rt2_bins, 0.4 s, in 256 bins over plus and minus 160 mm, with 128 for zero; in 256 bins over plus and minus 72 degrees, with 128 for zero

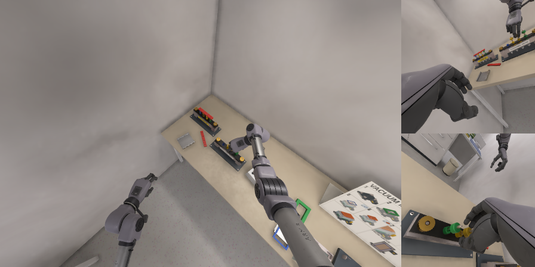R 547 -218 131, 23 10 -97, -42 91 -1, 29, tips 15 25 124, 22 69 126, 5 69 125, -11 40 66, -27 38 59. L 324 255 208, 33 -9 -94, -91 24 -34, 38, tips 15 -20 125, 23 -73 125, 5 -73 125, -11 -40 66, -27 -37 59. Base. Head 0 62. Camera 224 0 968, 47 0 -88, 0 -100 0

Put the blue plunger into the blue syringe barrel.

0 125 124 142 128 128 127 177 128 128 128 128 128 128 128 128 128 128 128 128 128 128 128 128 128 128 128 128 128 155 128 128 128 128 128 128 128 128 128 128 128 128 128 128 128 128 128 128 128 128
